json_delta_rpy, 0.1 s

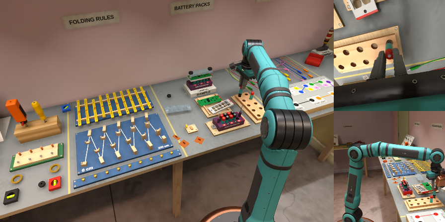R 490 -525 102, 1 0 -100, 91 -42 0, 16. Camera 63 454 809, 54 -51 -67, -69 -72 -2

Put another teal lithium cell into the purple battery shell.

{"arm": {"position": {"x": -8.7, "y": 19.1, "z": 7.4}, "grip": 0.08}}
